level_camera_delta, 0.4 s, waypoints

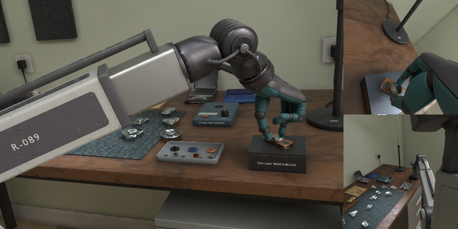R 191 280 670, -1 100 1, 91 0 42, 8, tips 15 26 122, 17 62 121, 7 37 87, -9 32 79, -18 32 70. Base. Camera 348, -3 31 95, 100 10 0

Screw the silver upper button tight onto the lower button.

R500502500500500500495t483506501i515500501m500500500l500500500 B500500500
